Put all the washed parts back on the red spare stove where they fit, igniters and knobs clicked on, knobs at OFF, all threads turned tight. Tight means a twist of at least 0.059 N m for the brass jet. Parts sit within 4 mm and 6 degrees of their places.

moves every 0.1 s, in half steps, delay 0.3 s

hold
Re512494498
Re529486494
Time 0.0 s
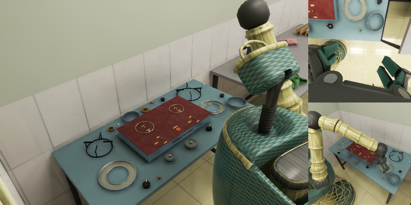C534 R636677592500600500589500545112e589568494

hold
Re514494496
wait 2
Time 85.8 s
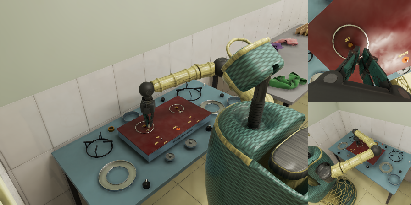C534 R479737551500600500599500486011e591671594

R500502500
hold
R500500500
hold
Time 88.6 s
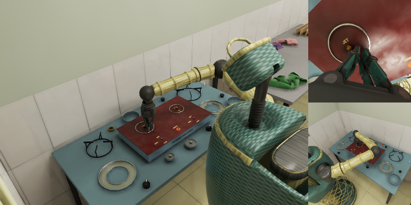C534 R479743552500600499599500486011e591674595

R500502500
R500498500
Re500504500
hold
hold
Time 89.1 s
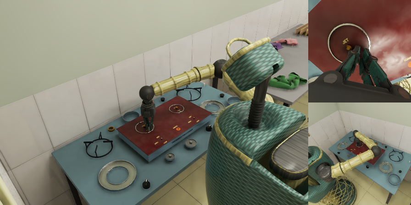C534 R479743552500600499599500486011e591674595

hold
hold
R500498500500500500510
hold
hold
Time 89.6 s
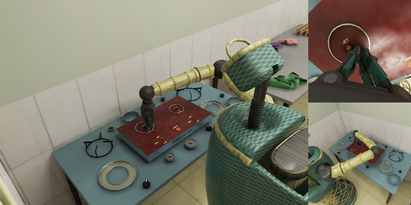C534 R479743552500600500599500486011e591675595

R500498500
hold
hold
hold
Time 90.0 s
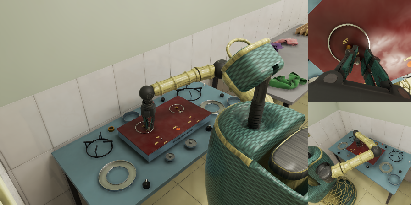C534 R479743552500600500599500486021e591675595

R500494500
R500486500
R503472504500498500500
R508460511500496500500e514482502
R520456526500490500500e531482506
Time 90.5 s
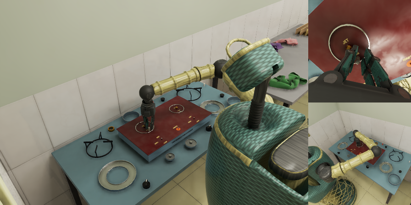C534 R479742552500600500599500486021e591674595

R532464544500484500507e544488508
R548478566500478500500e564494511
R557494579500474500500e574506512
R563504588500472500500e582510511
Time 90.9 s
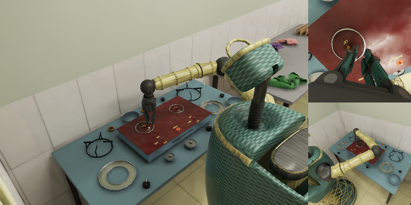C534 R482734556500600500600500492021e594670595

R565508592500470500500e580508507
R565508592502468500500e579510505
R565506592502468500500e573510502
R568508594500470498500e573510500
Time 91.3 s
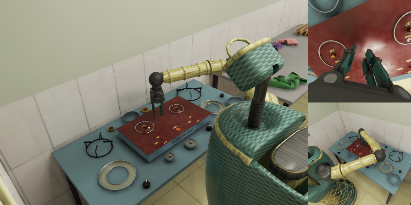C534 R494733574500600499599501512028e610671598

R567508592500470498500e564506497
R565506590502468500500e560502496
R565508590502468500500e558506494
R565508590502470500500e552510495
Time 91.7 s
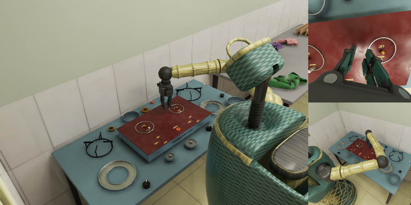C534 R508735594500600499594500534028e627673599

R566508594500470500500e552508493
R565506592500470500500e542506494
R565508590502468498500e541508492
R563506590502468500500e537506493
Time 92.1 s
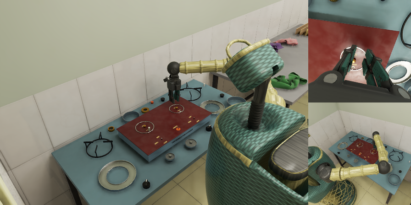C534 R522736615500600499583501555028e640675598

R565508590502468500500e533510493
R567506592502470500500e527502494
R565510590502470500500e522504495
R565506592502468500500e518504496
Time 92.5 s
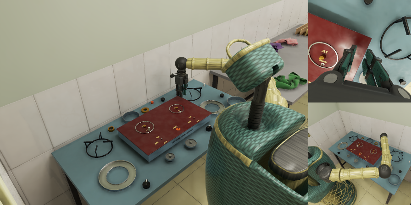C534 R536738635500600499568501573028e649677597

R565506590502468500500e510508499
R565508590502470498500e502504500
R563508590502470498500e496502501
R563506592502468500500e494506501
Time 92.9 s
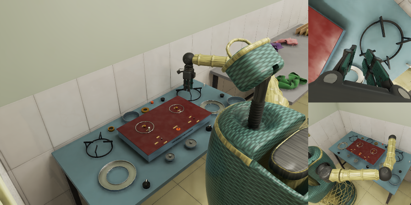C534 R550740656500600499549501587028e654677596

R565506592502468500500e486506504
R565506592502468500500e478504505
R561508588502468500500e469508508
R560508586502470500500e465512507
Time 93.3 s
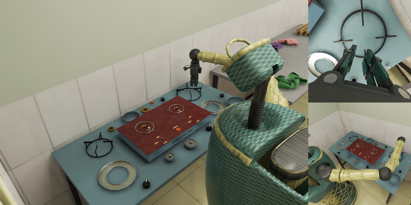C534 R564742676500600499527501596028e653679596

R558512581502472500500
R546520566504478499500
R531526550504482497500
R518530530502490498500
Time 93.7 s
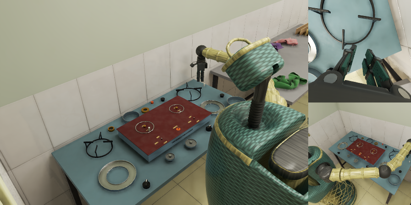C534 R578744696499600498505502600028e647680597

R506530513502494500500
R501522504
R498510500
R496504499
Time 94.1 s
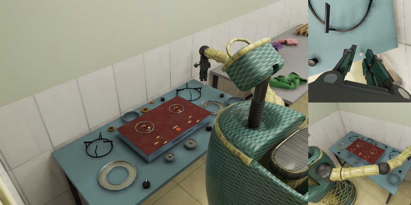C534 R584750706500600499493501600028e637683598

R495504497
R498504498
hold
R498500498
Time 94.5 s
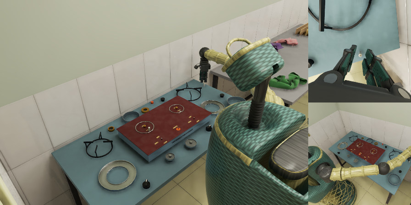C534 R584753706500600500493500600028e637685598

hold
hold
hold
hold
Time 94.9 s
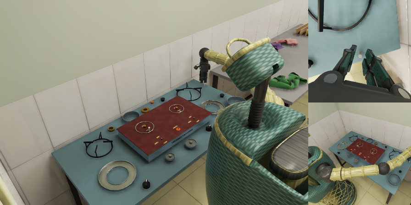C534 R584753706500600500493500600028e637685598

hold
R498496498
hold
hold
R500498498
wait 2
R498498498500496500500
R498500498500488500500
R498506498500478500500
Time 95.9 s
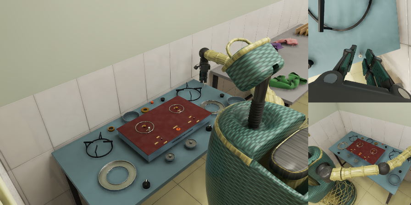C534 R584753706500600500493500600028e637685598

R496512499500470500500e498512498
R496520499500466500500e494518501
R496528501500470498500
R498528500502480500500
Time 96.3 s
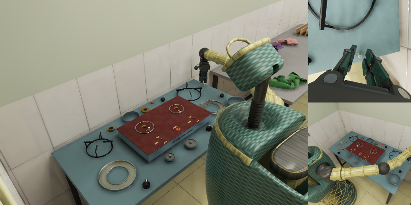C534 R584754706500600500484500599028e637685598

R500526498502490500500
R502516498
R500508500
hold
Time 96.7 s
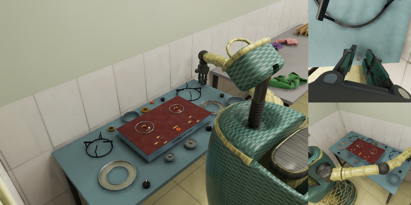C534 R583760706500600500463500593028e635688598

R500498498
R500498498500500500472
hold
hold
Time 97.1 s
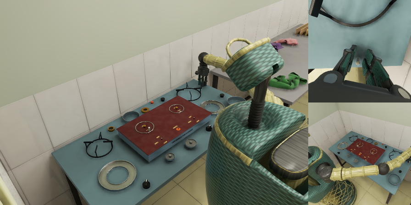C534 R583762706500600500462500593028e635689598

hold
hold
hold
R498490498
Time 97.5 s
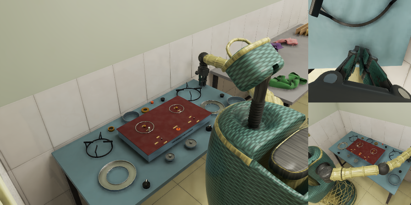C534 R583762706500600500462500593011e635690598

R498482498
R497464494
R496448488
R486440474e536476495
R476442455
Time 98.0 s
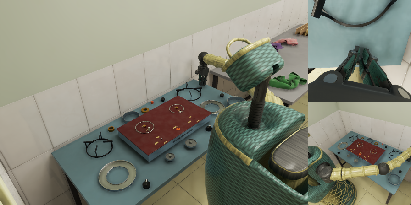C534 R583761706500600500462500593011e635689598

R464458432
R454468416
R448478404e553490489
R444482401e543496490
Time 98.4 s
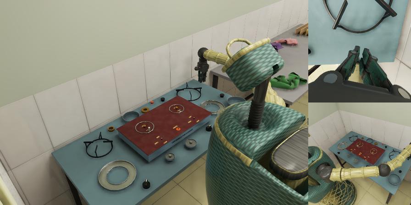C534 R580750701501600501462499593011e643683598

R443484397e535494491
R443484397e529496492
R443484397
R444484399
